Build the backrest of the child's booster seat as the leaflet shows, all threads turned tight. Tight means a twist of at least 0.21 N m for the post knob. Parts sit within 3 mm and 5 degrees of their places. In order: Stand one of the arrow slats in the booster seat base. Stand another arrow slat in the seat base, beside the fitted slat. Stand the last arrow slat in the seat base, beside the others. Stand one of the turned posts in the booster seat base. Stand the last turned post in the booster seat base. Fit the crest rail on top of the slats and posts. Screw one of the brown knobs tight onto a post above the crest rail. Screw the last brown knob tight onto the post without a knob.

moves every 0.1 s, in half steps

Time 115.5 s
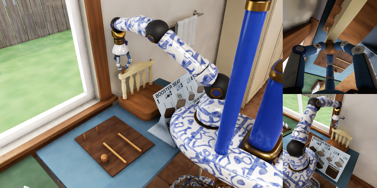C534 R470650546501600502569501427023t500480645i517510646m483510645e517578480

R500498500500498500500t500505498i494496497m506495497
R500498500500494500500t500499500i500500501m500500501
R501498503500482500500i501501500m499501500
R501498503500466500500t500498500i501501500m499501500
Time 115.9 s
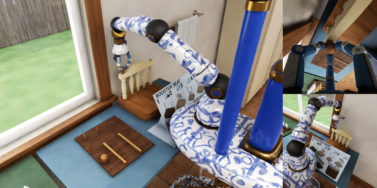C534 R470649546501600502576501435027t500478646i518511646m481511646e518578480

R500500500500446500500t500498500i502500499m499501499
R501500498499428497500t500498500i502501500
R500498500499410497500m499501500
R500500500498398499500i502501500
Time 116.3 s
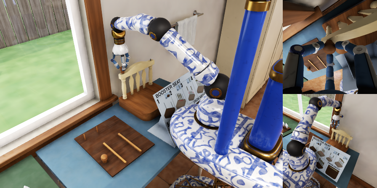C534 R470649546501600502599499489030t500476646i519512646m480512646e520577482

R500500500498394499500t500499500i503501500m498501500
R500500500499392497500t500498501m498501501
R500500500499392497500t500498501
R500500500497392497500t500498501
